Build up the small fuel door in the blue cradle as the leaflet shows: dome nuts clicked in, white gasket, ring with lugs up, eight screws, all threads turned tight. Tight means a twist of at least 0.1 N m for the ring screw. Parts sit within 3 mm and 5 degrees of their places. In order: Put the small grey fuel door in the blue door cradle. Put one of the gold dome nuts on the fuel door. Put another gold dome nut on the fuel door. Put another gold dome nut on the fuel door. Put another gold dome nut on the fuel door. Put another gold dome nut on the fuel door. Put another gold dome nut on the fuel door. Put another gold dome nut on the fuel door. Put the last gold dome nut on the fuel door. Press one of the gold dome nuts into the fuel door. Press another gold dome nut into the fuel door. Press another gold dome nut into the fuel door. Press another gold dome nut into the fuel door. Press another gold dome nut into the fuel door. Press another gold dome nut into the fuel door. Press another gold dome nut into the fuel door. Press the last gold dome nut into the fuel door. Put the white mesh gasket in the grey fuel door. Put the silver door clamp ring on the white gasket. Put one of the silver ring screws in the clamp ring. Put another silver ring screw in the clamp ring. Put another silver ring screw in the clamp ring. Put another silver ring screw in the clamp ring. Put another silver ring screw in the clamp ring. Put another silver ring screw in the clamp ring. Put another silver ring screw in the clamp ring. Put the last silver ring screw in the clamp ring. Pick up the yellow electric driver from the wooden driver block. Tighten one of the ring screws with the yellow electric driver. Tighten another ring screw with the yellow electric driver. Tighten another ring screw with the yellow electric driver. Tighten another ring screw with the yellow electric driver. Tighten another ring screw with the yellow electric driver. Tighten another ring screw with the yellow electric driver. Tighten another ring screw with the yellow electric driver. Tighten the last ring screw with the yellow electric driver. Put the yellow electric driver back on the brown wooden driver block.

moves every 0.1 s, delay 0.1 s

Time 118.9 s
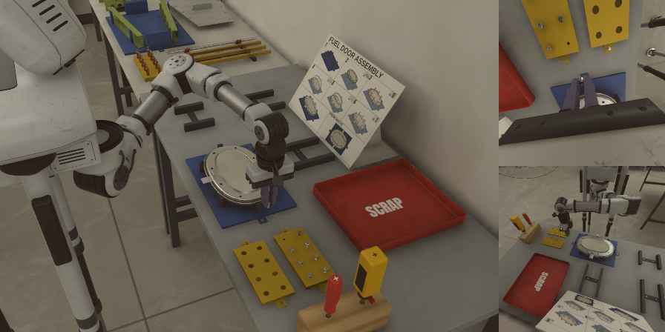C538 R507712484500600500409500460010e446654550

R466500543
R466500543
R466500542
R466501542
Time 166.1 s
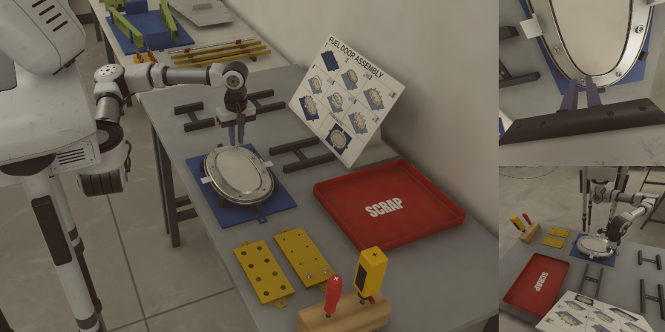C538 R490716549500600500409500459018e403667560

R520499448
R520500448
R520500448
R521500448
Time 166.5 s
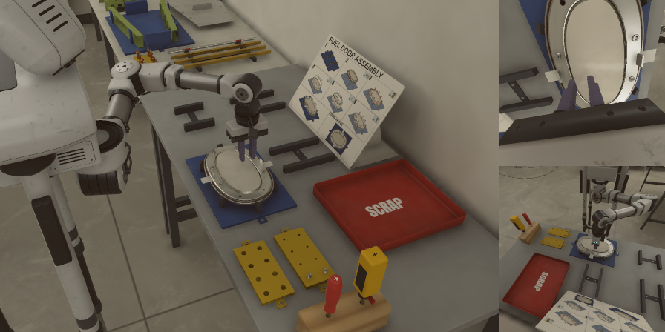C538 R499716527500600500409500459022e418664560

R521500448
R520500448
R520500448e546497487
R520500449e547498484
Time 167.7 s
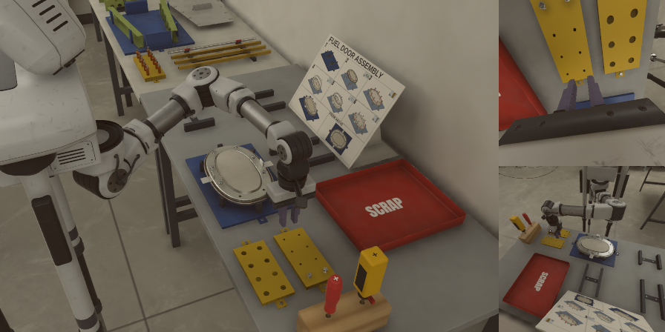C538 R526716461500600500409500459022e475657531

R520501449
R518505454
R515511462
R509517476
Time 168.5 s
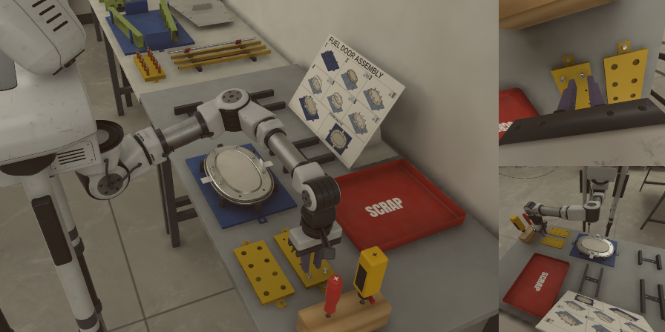C538 R536723436500600500409500459022e489661512

hold
R500508501
R500515501
R500516500
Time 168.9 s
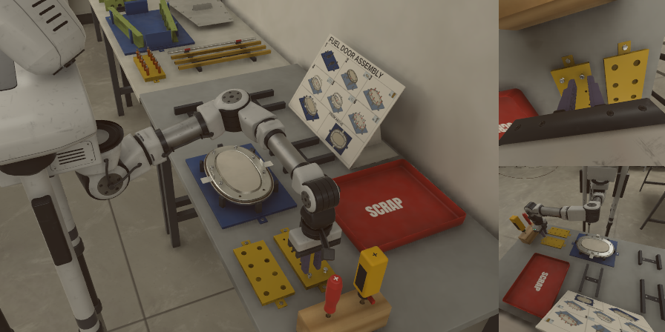C538 R536726436500600500409500459022e489663513

R500512500
R500507500
hold
hold
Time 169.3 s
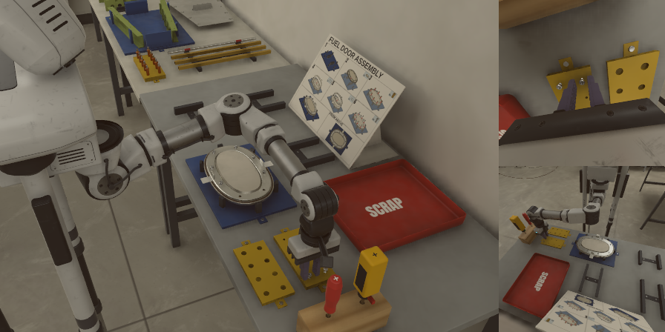C538 R536730436500600500409500459022e490664513

R500500500500501500486
hold
R500500500500500500500
hold
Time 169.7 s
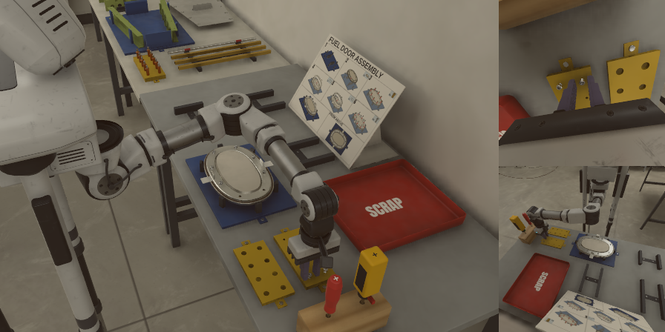C538 R536730436500600500409500460010e490664513

hold
R500500500500500500496
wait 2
R500491500
R500479500
R498465502
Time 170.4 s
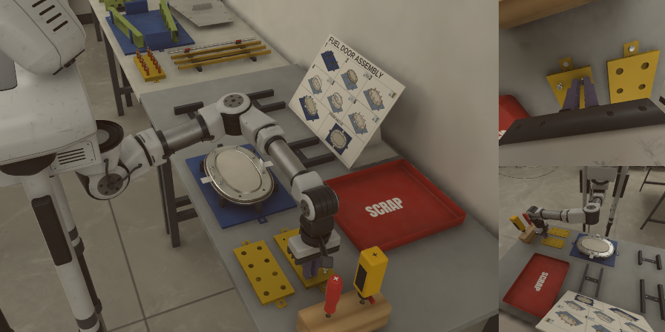C538 R536727436500600500409500459010e489662513

R495459506
R487467519
R478480533e478493532
R473492542
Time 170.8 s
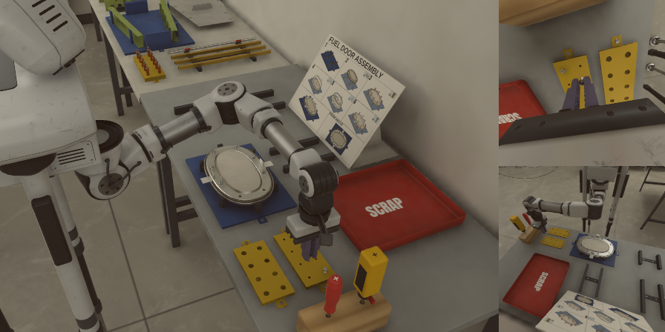C538 R532713441501600500409501459010e483656520

R471498543
R471501543
R471501543
R471501544
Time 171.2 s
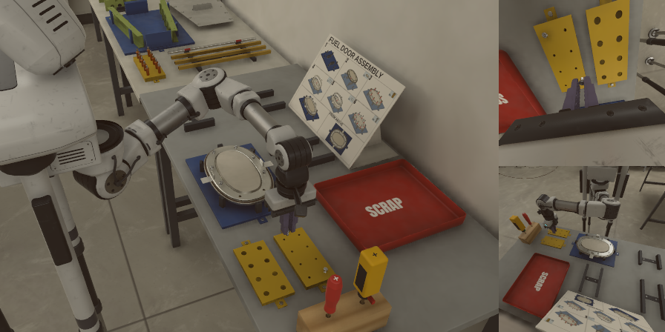C538 R519712460501600500409500459010e468656537

R471500543
R471500543
R471500543
R471500544
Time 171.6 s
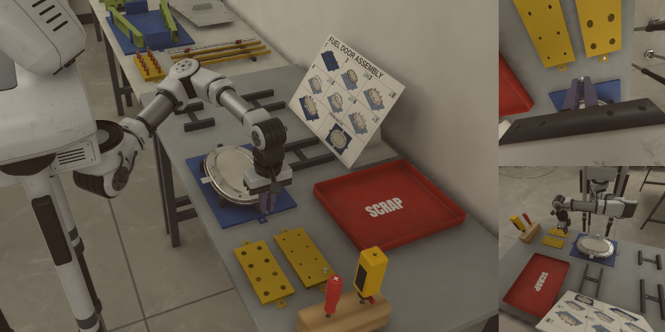C538 R507712478501600500409500459010e448658550

R471501543
R474503538
R479506531
R488512518
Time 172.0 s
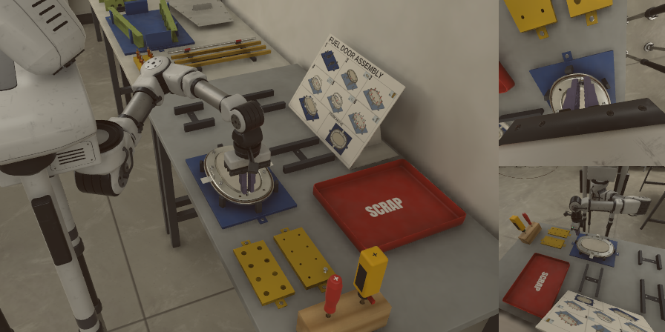C538 R495712495500600499409500459010e428661558

R495516507
R499511502501500500500
hold
hold
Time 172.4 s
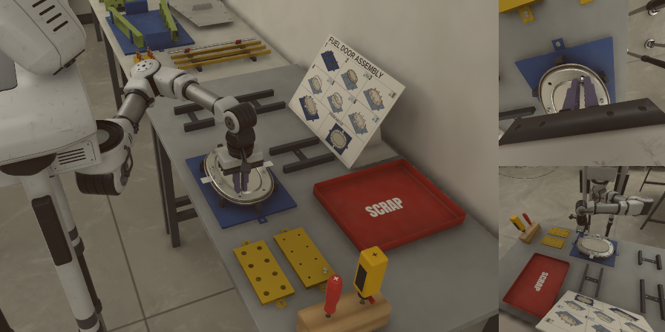C538 R492717498500600500409500460010e426663559

hold
hold
R500502500
R500505500
R500506500
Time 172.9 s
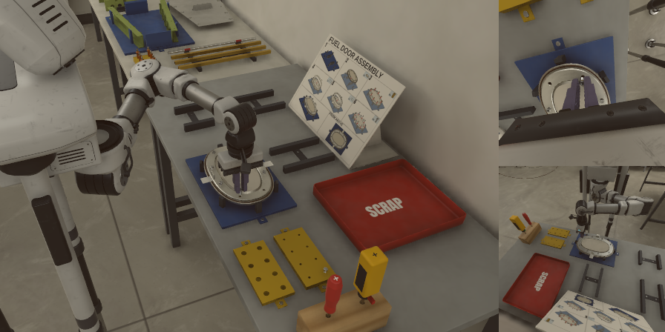C538 R492718498500600500409500459010e426664559

R499505499
R499505499
R500506500
R500506501
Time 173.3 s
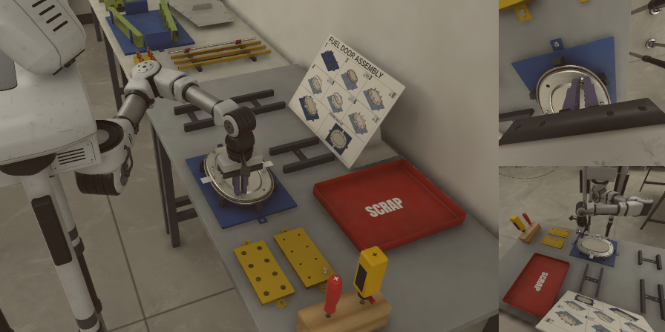C538 R492720498500600500409500459010e426665559

R500505500
hold
hold
R500501500
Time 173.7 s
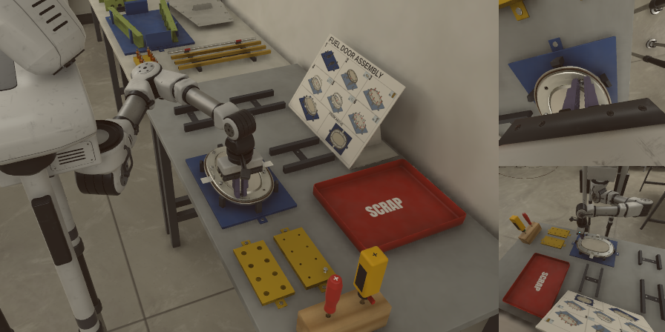C538 R492722498500600500409500459010e426665559

hold
R500502500
R500502500500500500510
R500502500500500500506
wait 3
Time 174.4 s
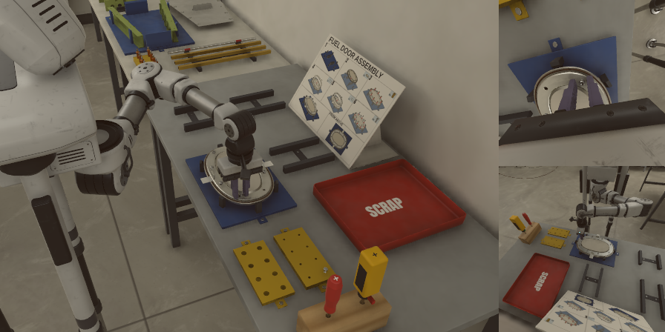C538 R492722498500600500409500460016e426666559

hold
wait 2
R501490499
R504481496500500500506
R515482483
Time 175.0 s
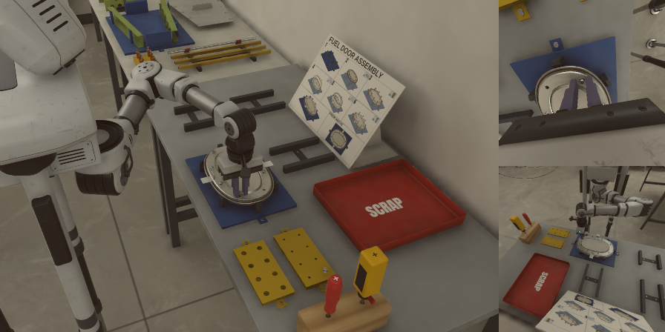C538 R493718498500600500409501460016e427664558

R527490469
R535496461
R536499460
R536499460e552498474
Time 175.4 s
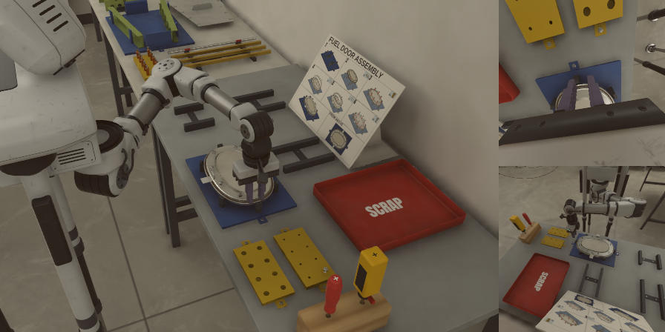C538 R506716483500600501409500459022e448659551

R537500459
R537500459
R536500460
R536500460
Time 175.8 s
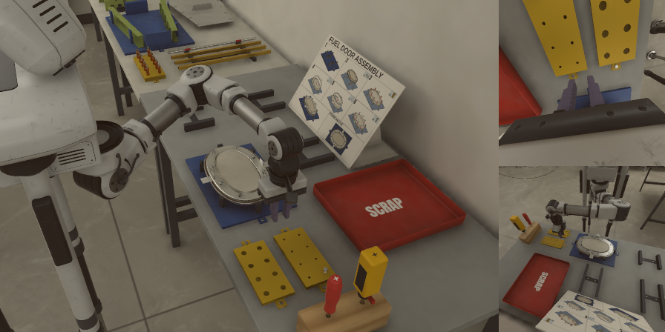C538 R522715466500600501409500459022e469659537

R536500460
R536500460499500500500
R536501460
R532506464
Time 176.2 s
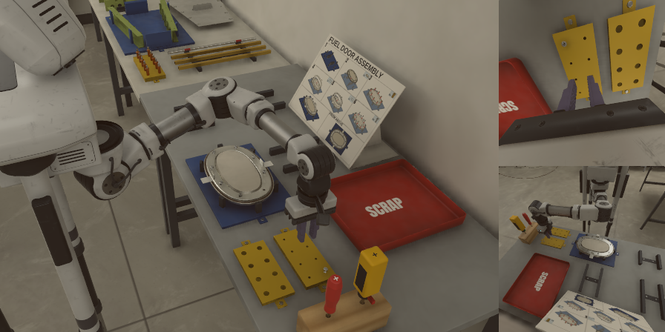C538 R538716449499600500409499459022e484659520

R527512471
R517517483
R507519493
R502512499
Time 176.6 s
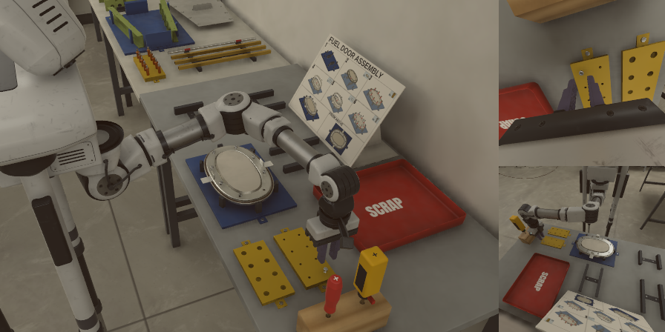C538 R546722440499600500409500459022e490663511

hold
hold
hold
R500509500
R500517500
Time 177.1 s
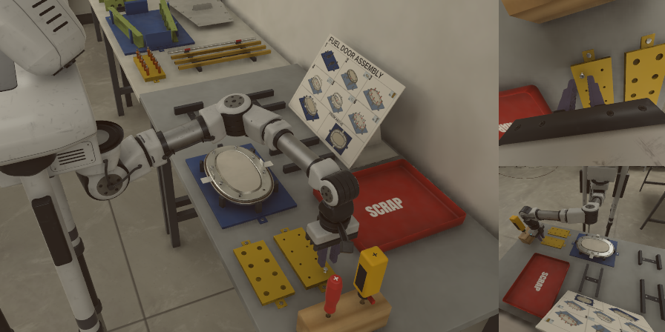C538 R546723440500600500409500459022e490664511

R500517500
R499512500
R499507500
hold
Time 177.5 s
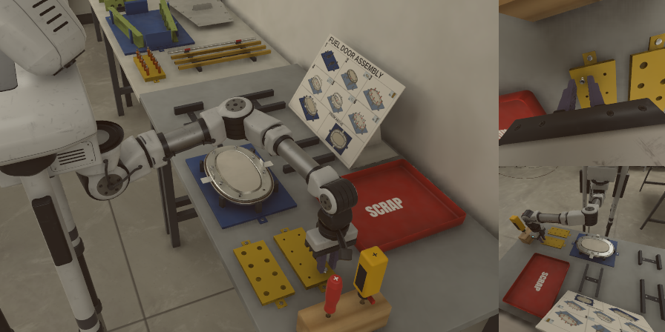C538 R546730440500600500409500460022e491667511

hold
R500500500500500500486
hold
hold
hold
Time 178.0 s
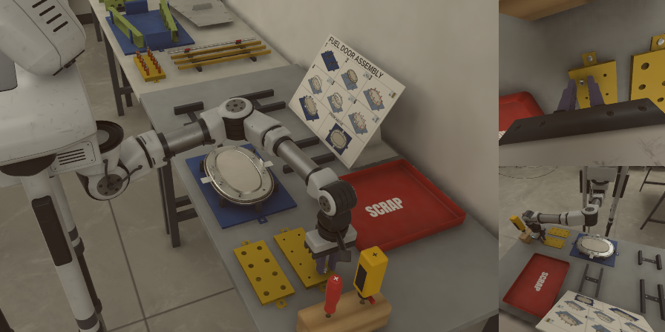C538 R546730440500600500409500459012e491667511

hold
R500500500500500500496
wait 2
R500490500
R500479500
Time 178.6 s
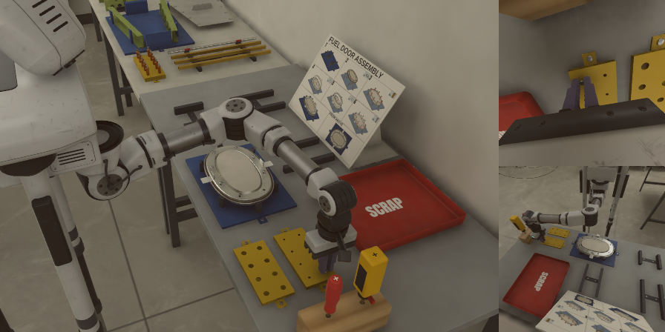C538 R546729440500600500409500459010e491666511

R499466502
R496459506
R489466520
R482480534
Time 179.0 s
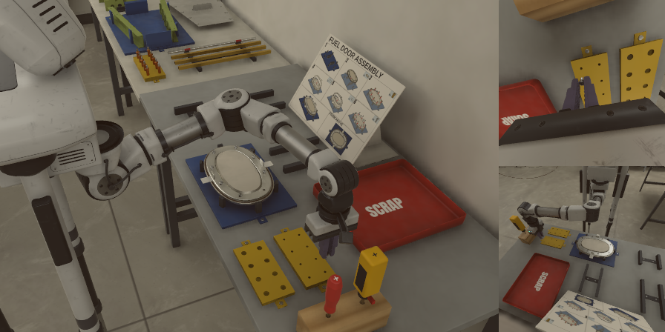C538 R544714444500600500409500460010e487659514

R477492543
R475498545e470500541
R475500546e469503539
R476500546e467503536
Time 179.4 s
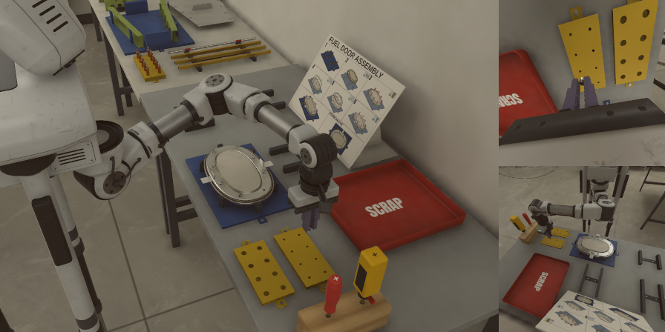C538 R533712463500600500409500460010e475658531

R476500546
R475501545
R475500545
R476500545
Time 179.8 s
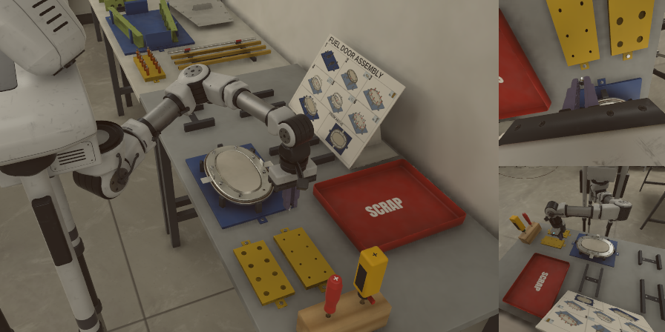C538 R522712482500600500409500459010e458659545

R476500546
R476501545
R478503540
R482507532501500500500
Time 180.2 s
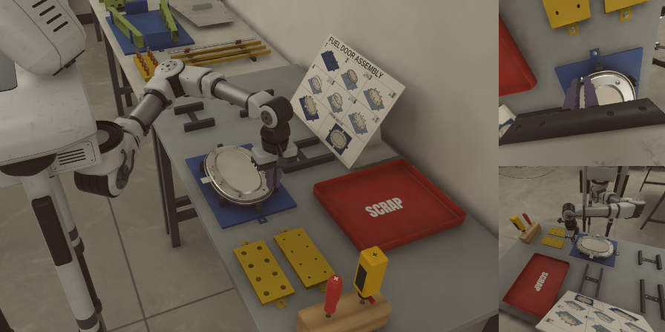C538 R512712501500600499409500460010e440661554

R489512519
R496515508
R500510502
R500504500
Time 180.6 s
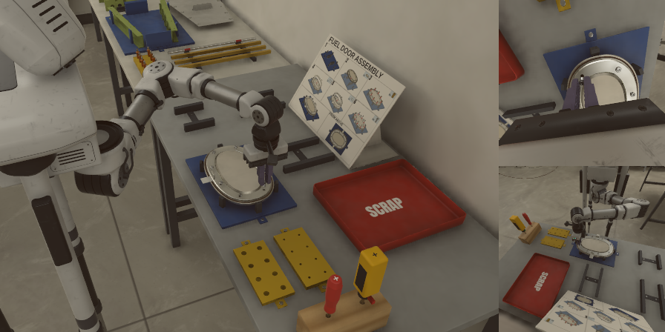C538 R509717506500600500409500460010e435664556

hold
hold
hold
R501502500
R501504500
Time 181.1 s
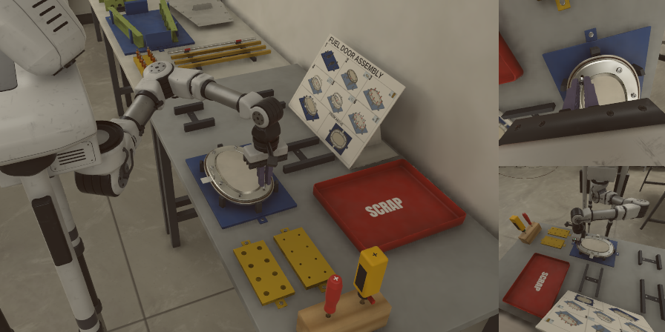C538 R509718506500600500409500460010e435664556

R500506500
R500506499
R500506500
R500506500
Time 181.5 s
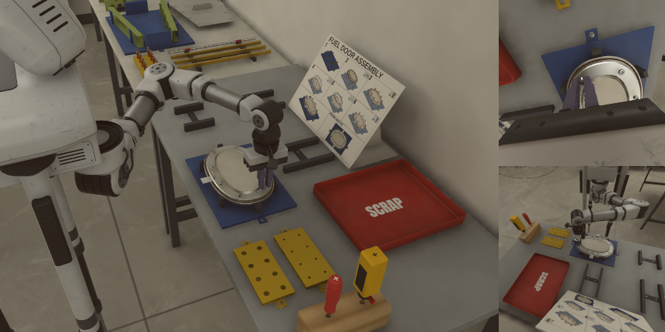C538 R509720506500600500409500460010e436665557

R500506500
R500505500
hold
hold
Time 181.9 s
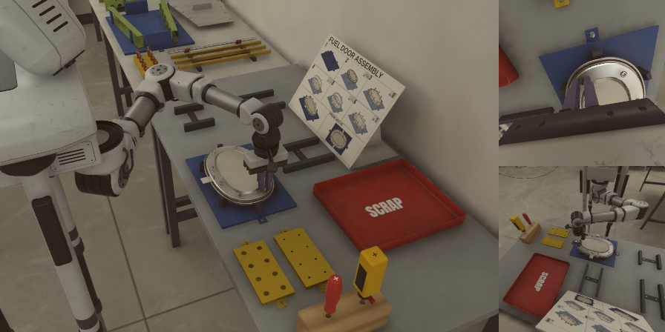C538 R509722506500600500409500460010e436666557

R500501500500500500510
R500501500500500500506
hold
hold
hold
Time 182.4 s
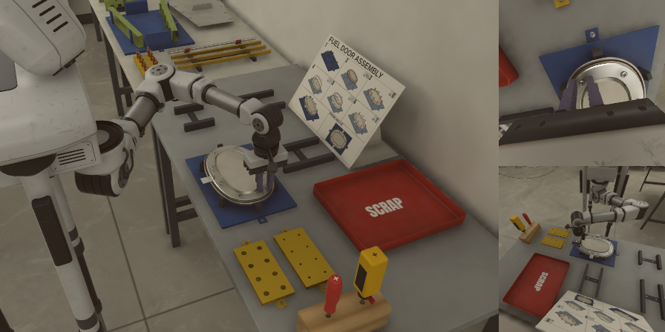C538 R509722506500600500409500460016e436666557

hold
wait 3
R500490499
R501479497500499500540
R505473491500494500540
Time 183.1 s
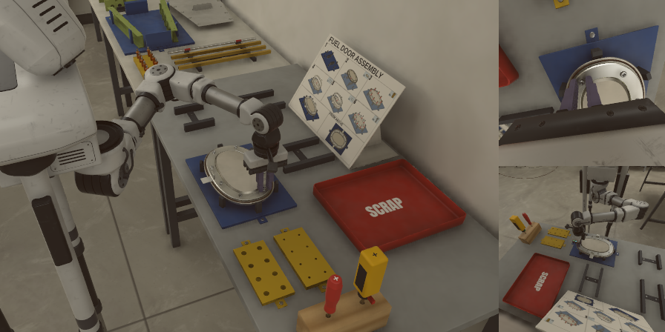C538 R509719505500600500409500459016e436664556

R508473484500489500540
R511476477500485500540
R513480474500482500540
R514483472500481500535
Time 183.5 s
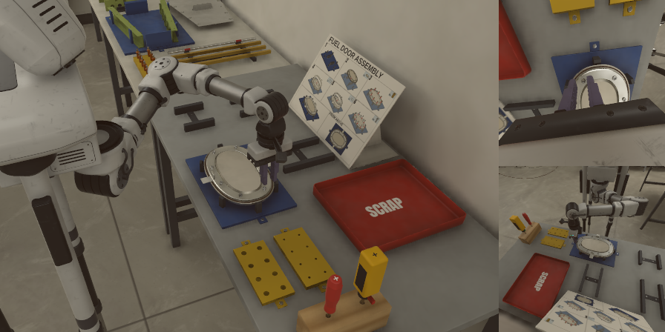C538 R513709498500600500417500444034e444656552

R515483471499482500500
R515483472499482500500
R514483472500481500500
R514483471500481499500
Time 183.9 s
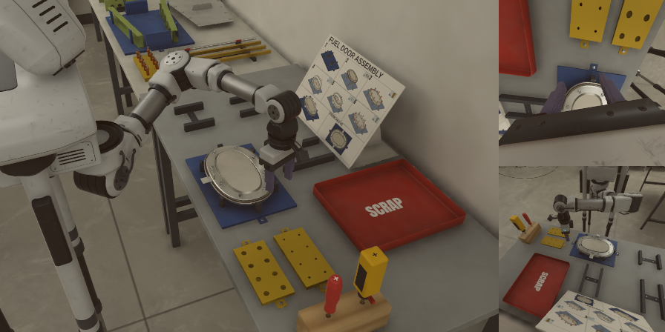C538 R519701486500600500436500423062e454649544

R514483471500482499500
R514483472500482500500e523492480
R514483473500481500500e526502481
R514483472500481500500e524500480
